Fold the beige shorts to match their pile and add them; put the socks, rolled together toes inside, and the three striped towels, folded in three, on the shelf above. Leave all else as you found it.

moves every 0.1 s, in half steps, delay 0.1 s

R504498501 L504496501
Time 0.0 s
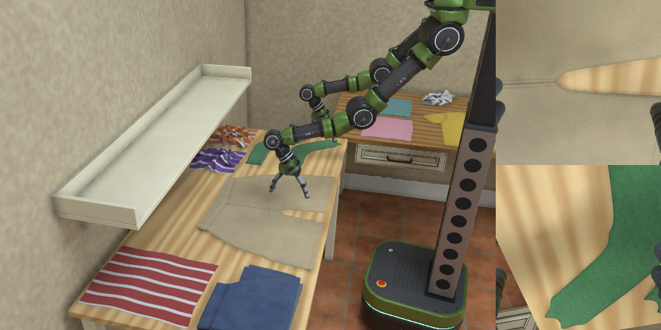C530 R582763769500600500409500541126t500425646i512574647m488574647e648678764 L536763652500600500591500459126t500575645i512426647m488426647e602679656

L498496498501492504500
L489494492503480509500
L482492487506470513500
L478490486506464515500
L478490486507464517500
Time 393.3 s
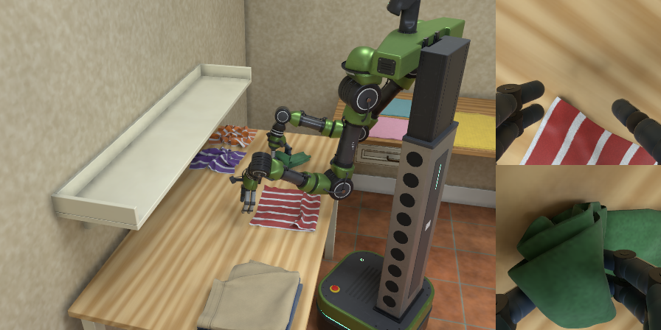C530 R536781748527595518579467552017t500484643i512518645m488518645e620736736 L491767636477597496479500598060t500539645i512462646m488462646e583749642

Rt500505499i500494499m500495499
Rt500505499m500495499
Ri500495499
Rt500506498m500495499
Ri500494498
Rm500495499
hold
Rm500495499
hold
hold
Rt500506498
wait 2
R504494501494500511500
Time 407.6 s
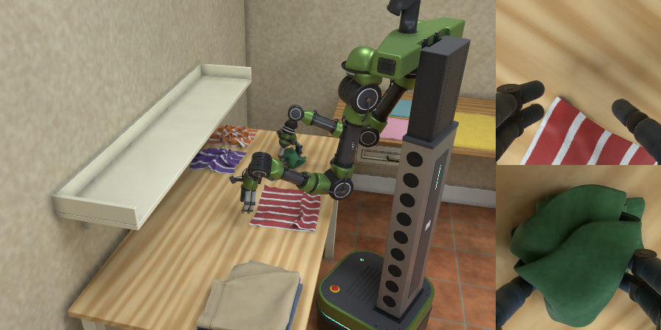C530 R547780750520597513581476554052t500465646i512534647m488533647e633742736 L491767636477597496479500598060t500539645i512462646m488462646e583749642

Rt500505500i500495500m500495500
R504498501500500498500t500505500i500495500m500495500
R504500501503500496500t500506500i500495500m500495500
Rt500506500i500495500m500495500
Rt500506500i500495500m500495500
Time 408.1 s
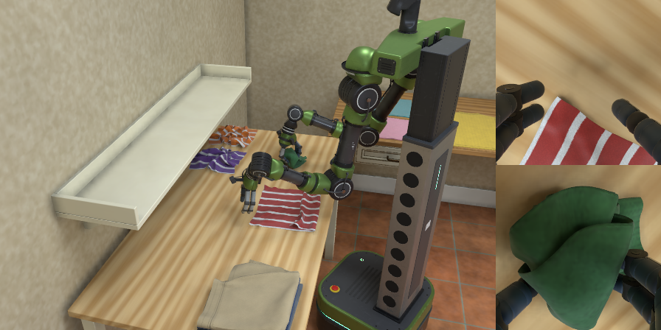C530 R547780750521597514580474554040t500471646i512528647m488527647e632742736 L491767636477597496479500598060t500539645i512462646m488462646e583749642

R504500501500500498500t500506500i500495500m500495500
R504500501500500498500t500505500i500495500m500495500
Rt500506500i500495500m500495500
Rt500506500i500495500m500495500
Rt500506500i500495500m500495500
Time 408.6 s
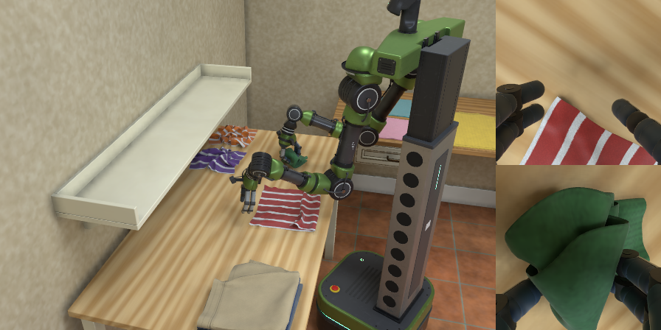C530 R547780750523596515580473553024t500480646i512521647m488520647e632742736 L491767636477597496479500598060t500539645i512462646m488462646e583749642

Rt500507500i500494500m500494500
Rt500507500i500494500m500494500
Rt500507499i500494499m500494499
Rt500508499i500493499m500493499
Rt500503499i500493499m500493499
Ri500493499m500493499
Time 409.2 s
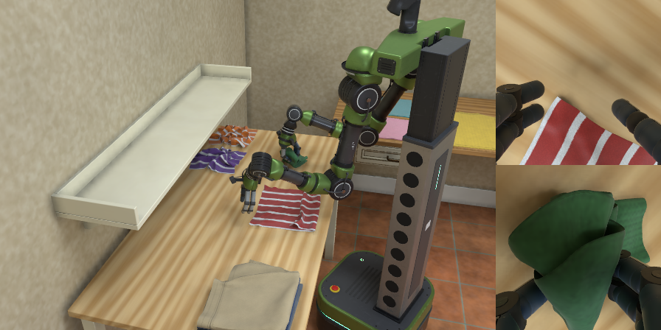C530 R547780750523596515580473553013t500485647i512516648m488514648e632742736 L491767636477597496479500598060t500539645i512462646m488462646e583749642

Ri500492499m500492499
Ri500492499m500492499
Ri500492499m500492499
Rt500505498i500495498m500495498
Rt500509497i500493497m500493497
Rt500513495i500491496m500491496
Rt500514495i500489496m500489496
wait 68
R506492503494500511500t500514494i500489495m500489495
R508486503486500522500t500515494i500488495m500488495
R509482505481500529500
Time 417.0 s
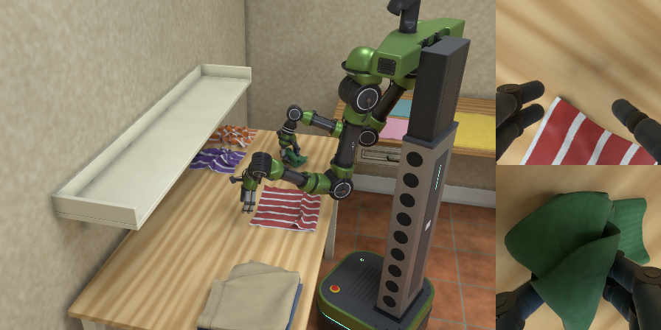C530 R547780750521597514580475554010t500485646i512512648m488511648e632742736 L491767636477597496479500598060t500539645i512462646m488462646e583749642

R509480505479500533500
R509480505477500533500
R509482505477500533500
R511484506477500533500
R513488506476500535500
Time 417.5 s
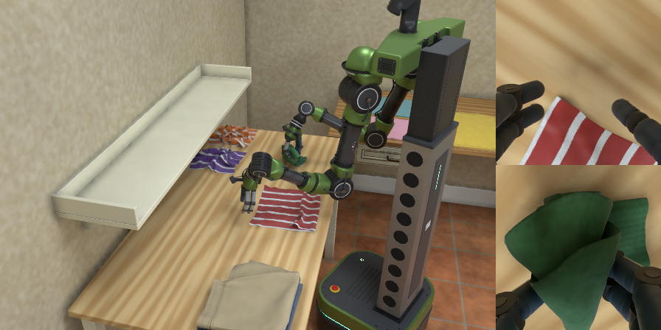C530 R548776751495600496583506555009t500485646i512512647m488511648e646747737 L491767636477597496479500598060t500539645i512462646m488462646e583749642

R513490506476500535500
R513490506476500535500
R513490506478500535500
R515490506476500535500
R515490506476500535500
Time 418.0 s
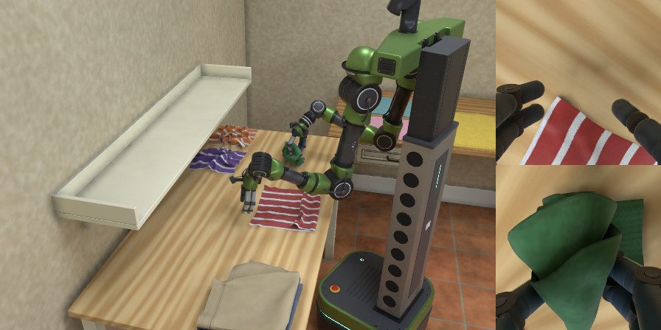C530 R550774752471594481578535552009t500485646i512511647m488510648e656749736 L491766636477597496479500598060t500539645i512462646m488462646e583749642

R513490506476500535500
R512494504479502533500
R512498504479502531500
R512500504479500531500
R511500506481500529500
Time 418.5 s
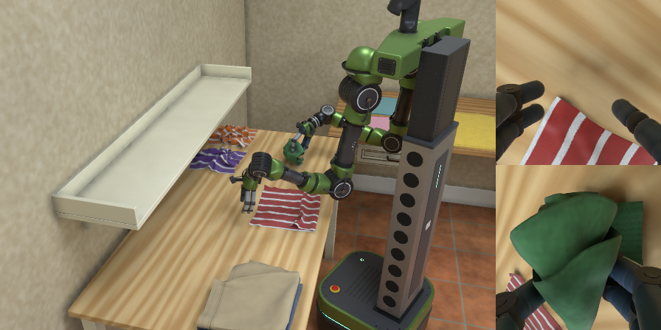C530 R552772753449579466566562543009t500485646i512511647m488510648e664750733 L491766636477597496479500598060t500539645i512462646m488462646e582749642

R511500506481500529500
R512500504481500529500
R512500504481500529500
R512500504481500529500
R510500503479500529500
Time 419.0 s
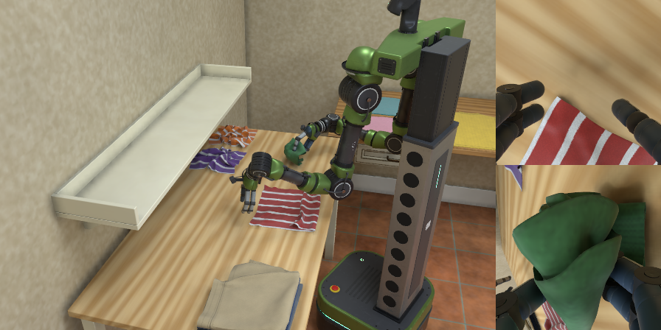C530 R554771753432557455548582532009t500485646i512511647m488510647e668750730 L491766636477597496479500598060t500539645i512462646m488462646e582749642

R510500503482500528500
R508500503487500520500
hold
hold
hold
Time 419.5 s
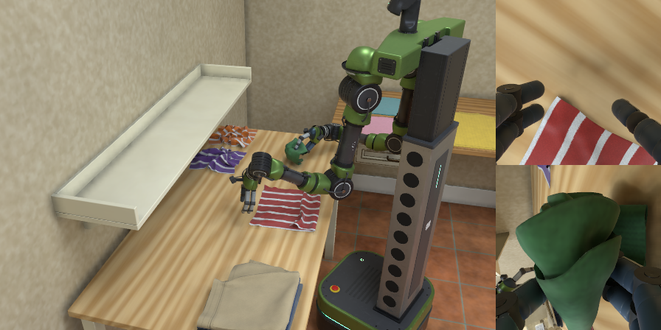C530 R555771754424541450534591522009t500485646i512511647m488510647e668750731 L491766636477597496479500598060t500539645i512462646m488462646e582749642

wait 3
R500502498
R497508495
R495510495
R495512495
R496510497
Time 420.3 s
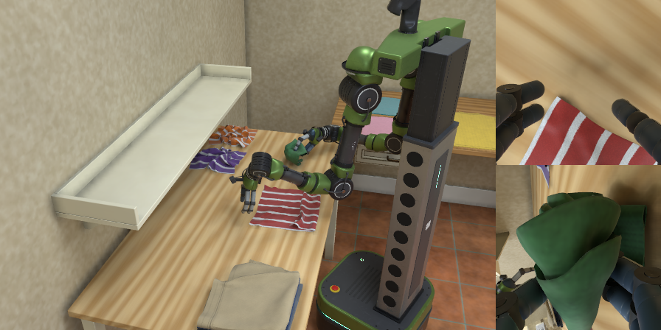C530 R554773753424541449534591522009t500485646i512511647m488510647e667750731 L491767636477597496479500598060t500539645i512462646m488462646e582749642

R497512495
R495512495503500496500
R493512493507500491500
R491512493510500487500
R491512493508500487500
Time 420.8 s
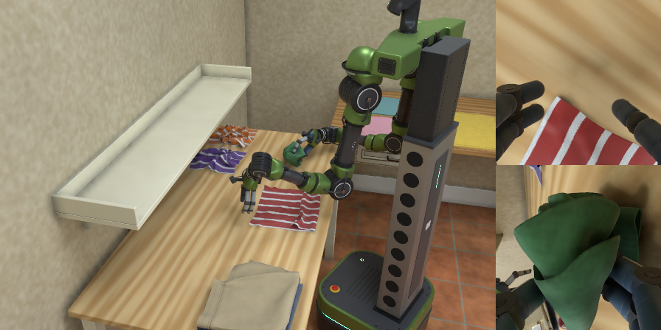C530 R552776752426545450537589525009t500485647i512511647m488510647e667750731 L491766636477597496479500598060t500539645i512462646m488462646e582749642

R495508495
R498504498503500496500
hold
hold
hold
R500500498508500489500
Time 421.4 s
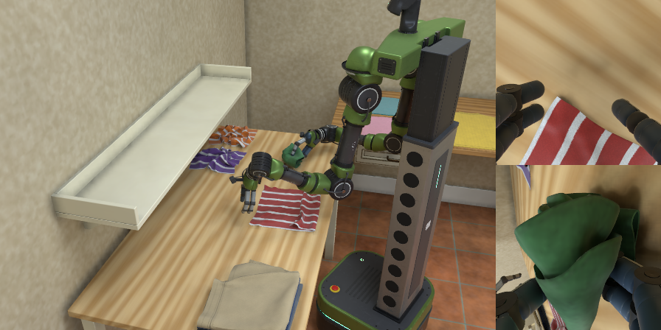C530 R551778752428550452542587528009t500485647i512511647m488510647e666750732 L491766636477597496479500598060t500539645i512462646m488462646e582749642

R501502496516500478500
R499500496521500471500
R499500496521500469500
R500498498518500472500t500511495i500493497m500493496
R502498500516500476500t500504498i500499499m500500498
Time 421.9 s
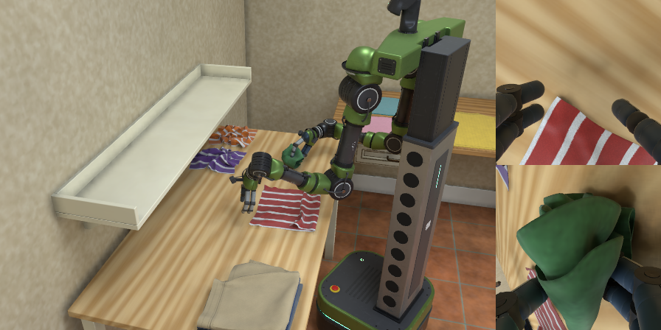C530 R551778751437565458554576536009t500485646i512511647m488510648e666750731 L491766636477597496479500598060t500539645i512462646m488462646e582749642

R504498503515500480500t500499499i500503499m500504499
R504498503513500480500i500503499m500503499
R504496503516500476500t500496499i500505499m500505499
R504494503516500474500t500496499i500504499m500504499
R506496501516500476500t500493500i500506499m500507499
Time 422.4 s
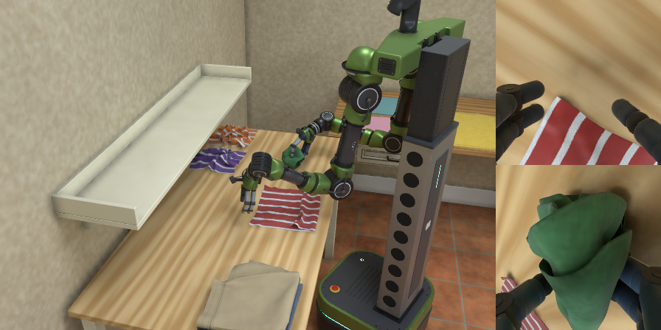C530 R551779751450580467567560545017t500483645i512517647m488516647e664750732 L491766636477597496479500598060t500539645i512462646m488462646e582749642

R508496503515500480500t500493500
R508498503513500482500t500493500i500504500m500504500
R508496503511500483500i500504501m500504501
R508498503508500485500t500498500
R508498503508500487500t500497500i500505500m500505500
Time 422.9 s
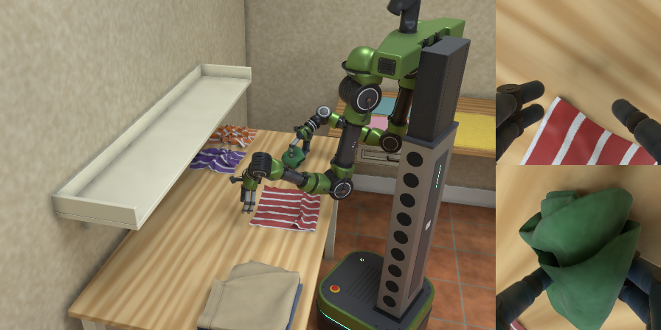C530 R553778752465591477576542550035t500473645i512524647m488524646e661749734 L491767636477597496479500598060t500539645i512462646m488462646e582749642

R508498503508500489500
R506498503507500491500t500497500i500505500m500504500
R506498503505500491500t500497500i500504500m500504500
R508498503505500493500t500496500i500505500m500505500
R508498503505500493500t500496500i500504500
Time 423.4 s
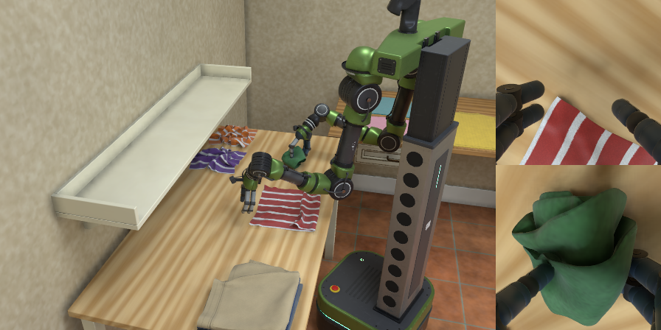C530 R554779753472594481578533552043t500469645i512530647m488529647e659749735 L491767636477597496479500598060t500539645i512462646m488462646e583749642

R508498503505500493500t500496500i500504500m500504500
R508498503t500496500i500504500m500504500
R508498503503500494500t500496500i500504500m500504500
R508498503503500494500t500496500i500505500m500505500
R508498503505500495500t500496500m500504500
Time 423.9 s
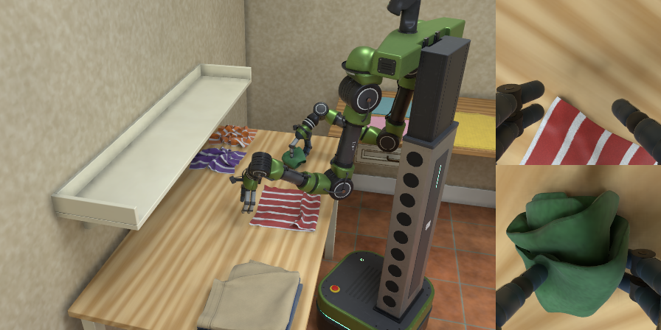C530 R555778754477596485580528553055t500463645i512535647m488535646e658749735 L491767636477597496479500598060t500539645i512462646m488462646e583749642

R508498503t500495500i500505500m500505500
R509500505503500496500
R509500505503500496500t500495500i500505500m500505500
R507498505503500496500
hold
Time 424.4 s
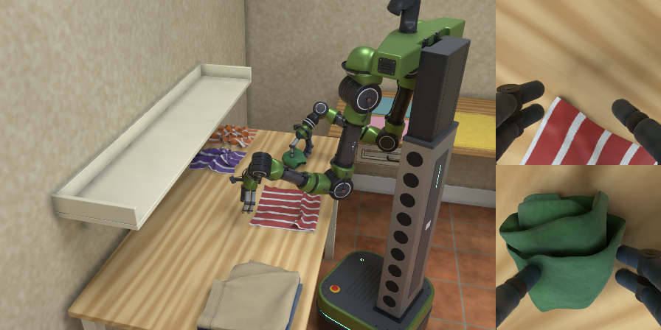C530 R557778755481597487581523554069t500456645i512542647m488542647e657749735 L491767636477597496479500598060t500539645i512462646m488462646e583749642

R504498501
hold
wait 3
R502484500503500494500t500497500i500503500m500503500
R502466500508500489500
R502454500510500487500m500503500
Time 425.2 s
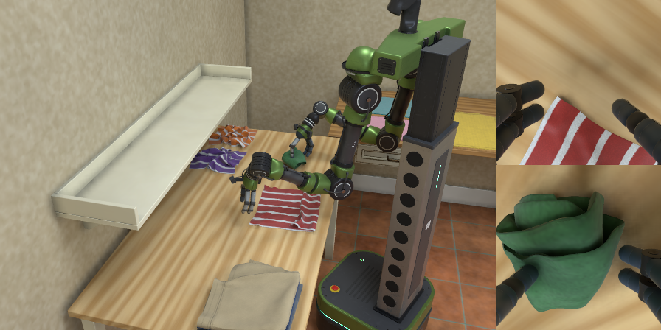C530 R557778755482598488581521554073t500454645i512544647m488544646e657749735 L491767636477597496479500598060t500539645i512462646m488462646e583749642

R500452500510500485500t500497500i500504500m500504500
R490456498508500485500t500496500i500504500m500504500
R478458499508500485500
R472460498511500483500i500502500m500502500
R472464498510500485500
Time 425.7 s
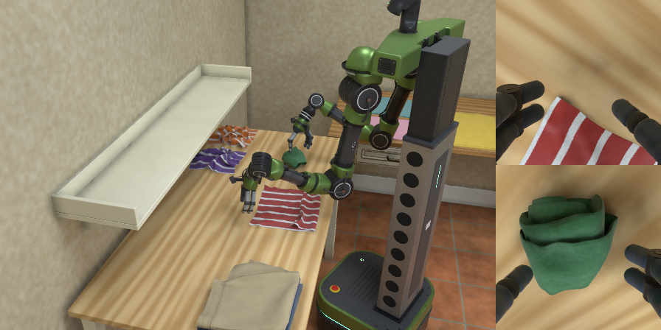C530 R555767755494600496583507555084t500449645i512549647m488550647e645746739 L491766636477597496479500598060t500539645i512462646m488462646e583749642

R480474497
R492486499503500494500
hold
R502498500500500500500
hold
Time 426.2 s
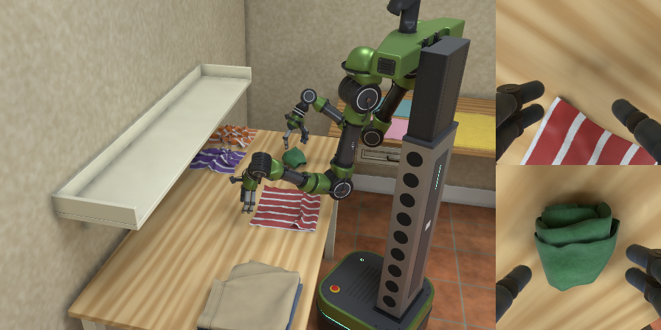C530 R552763755501600500583499555084t500449645i512550647m488550647e640745740 L491767636477597496479500598060t500539645i512462646m488462646e583749642

Rt500496500i500504500m500504500
R502502500t500488500i500512500m500512500
R500504500t500482500i500520500m500520500
R500508500t500484501i500515501m500515501
R500508500i500512500m500511500
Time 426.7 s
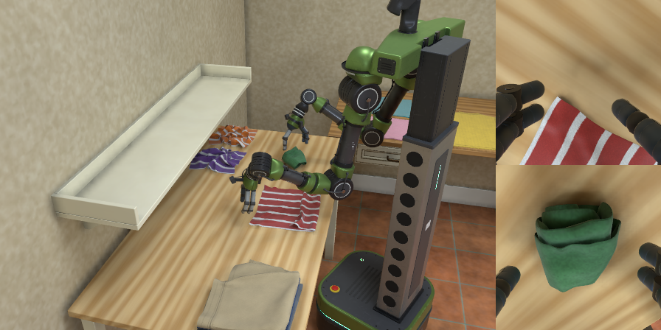C530 R551764755500600500583500555114t500434646i512566647m488566647e640745740 L491767636477597496479500598060t500539645i512462646m488462646e583749642

R500508500500500502500t500494500
R498506500i500502499
R498506500
R500508498
R502516498
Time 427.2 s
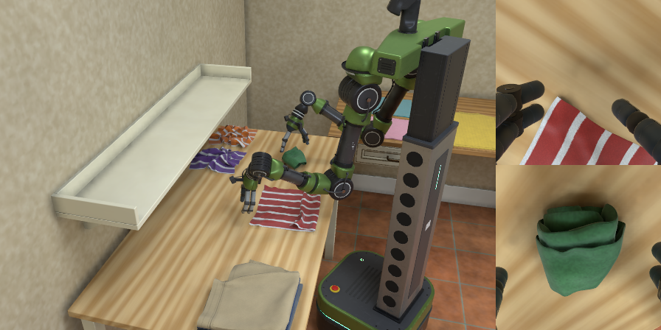C530 R550766755500600500583500555126t500426646i512572647m488573647e640745739 L491767636477597496479500598060t500539645i512462646m488462646e583749642

R502524500
R502528500
R502530500
R502530500
R502530500
